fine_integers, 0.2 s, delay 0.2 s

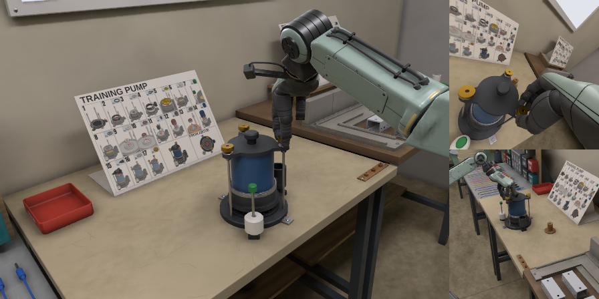R 674 -6 207, 2 1 -100, 81 -59 1, 18, tips 19 37 148, 30 74 149, 8 74 149, -14 52 67. Base. Camera 100 508 516, 78 -48 -40, -55 -83 -6
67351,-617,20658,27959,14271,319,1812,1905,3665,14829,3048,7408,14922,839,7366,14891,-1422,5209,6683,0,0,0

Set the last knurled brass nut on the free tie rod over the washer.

67376,-645,20509,31021,4982,164,356,2167,5714,14209,2889,6527,14646,744,6321,14545,-1423,5212,6676,3,0,1
